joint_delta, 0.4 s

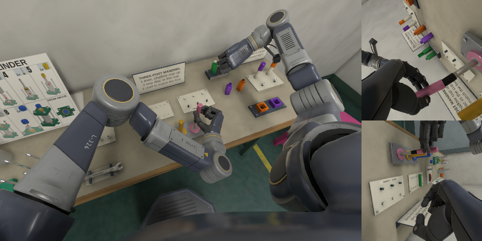R joints 48 72 -58 42 106 -102 -145, 577 -320 176, 50 38 -78, -61 79 0, 6, tips 17 32 106, 18 62 108, 6 43 74, -10 40 66, -21 39 60. L joints -31 78 -120 87 8 -98 35, 403 -170 145, 92 34 -19, -32 94 12, 14, tips 15 -32 124, 24 -61 126, 6 -61 124, -10 -43 56, -22 -42 51. Torso joints 590. Base. Head -14 59. Camera 100 -20 635, 50 -13 -86, -25 -97 0

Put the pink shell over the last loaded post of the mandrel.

R500500500499500500499499t500500501i500499500m500500500r500500500l500500500 L500479467501440471586486t503479493i498512495m499508497r500501500l500500500 B500500500 E501500
